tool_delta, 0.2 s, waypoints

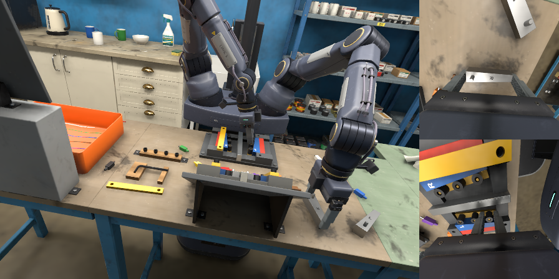R 199 449 752, 27 96 -7, 25 0 97, 20. L 334 460 445, 0 100 0, -2 0 -100, 100. Base. Camera 487, 5 52 85, 100 -10 0

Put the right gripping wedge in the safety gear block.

R496500489 L500500489500500500490
